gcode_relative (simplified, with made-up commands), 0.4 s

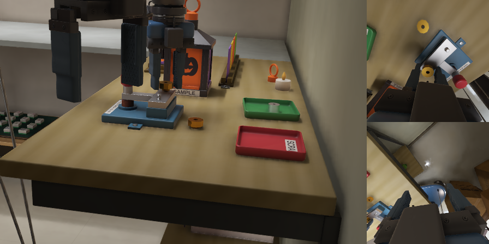R 570 -80 157, 0 0 -100, 0 -100 0, 94. L 399 287 68, 0 0 -100, -59 -81 0, 38. Camera 933 -463 280, -52 80 -31, 83 56 5

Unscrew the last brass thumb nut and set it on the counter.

T2 G91 G1 X-0.8 Y0.0 Z0.3 A0.1 B-0.4 C-46.7 S38.2
